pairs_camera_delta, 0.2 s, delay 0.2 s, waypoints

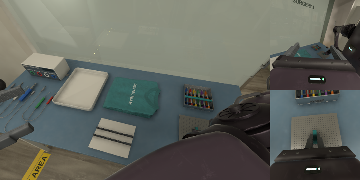R 353 235 744, 13 3 99, 97 18 -14, 14. L -240 39 275, 80 -42 43, 60 58 -55, 110. Base. Camera 1609, 0 -62 -78

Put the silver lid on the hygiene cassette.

R: position x=+0 y=-14 z=-15 rotation rx=-0.1 ry=+0.0 rz=-0.1 grip=-6 | L: position x=+0 y=+0 z=+0 rotation rx=+0.1 ry=+0.0 rz=+0.0 | base forward=+0 left=+0 turn_left=+0.0
